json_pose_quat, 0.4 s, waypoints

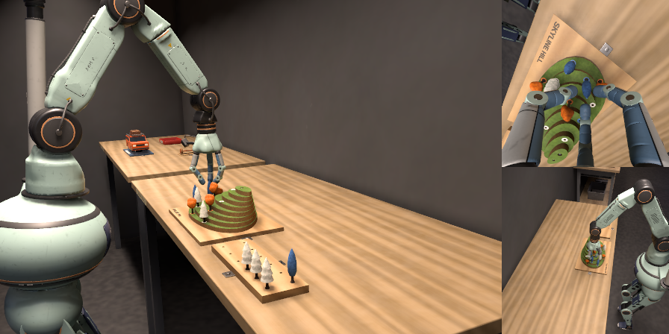R 415 54 95, 0 0 -100, 99 10 0, 28, tips 0 -22 146, 19 11 146, -19 11 146. Base. Camera 0 -1280 397, 38 91 -19, 92 -39 -4
{"arm": {"position": [0.415, 0.054, 0.095], "rotation": [0.001, -0.669, -0.743, 0.001], "gripper": 0.028, "thumb": [0.000, -0.022, 0.146], "index": [0.019, 0.011, 0.146], "middle": [-0.019, 0.011, 0.146]}, "base": [0.000, 0.000, 0.000]}

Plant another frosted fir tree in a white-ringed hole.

{"arm": {"position": [0.404, -0.011, 0.124], "rotation": [0.001, -0.672, -0.740, 0.000], "gripper": 0.022, "thumb": [0.000, -0.019, 0.145], "index": [0.015, 0.008, 0.144], "middle": [-0.014, 0.008, 0.144]}}
